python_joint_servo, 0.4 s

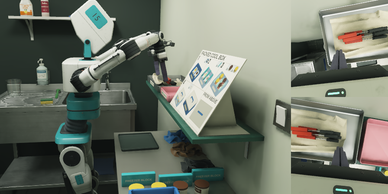R joints 125 17 -101 75 -69 92 -125, 535 -79 384, 23 0 -97, 0 -100 0, 2. L joints 120 29 -93 78 -74 100 -130, 531 160 385, 18 0 -98, 0 -100 0, 2. Torso joints 402. Base. Camera 178 -1683 673, 14 96 -24, 99 -14 1
right.servo_j([2.184, 0.303, -1.760, 1.301, -1.204, 1.603, -2.177])
right.gripper.move(0.002)
left.servo_j([2.096, 0.508, -1.620, 1.366, -1.299, 1.741, -2.269])
left.gripper.move(0.002)
torso.move(0.402)
base.move(0.000, 0.000, 0.000)

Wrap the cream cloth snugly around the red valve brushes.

right.servo_j([2.224, 0.315, -1.760, 1.337, -1.300, 1.532, -2.153])
right.gripper.move(0.000)
left.servo_j([2.148, 0.520, -1.604, 1.406, -1.404, 1.672, -2.253])
left.gripper.move(0.000)
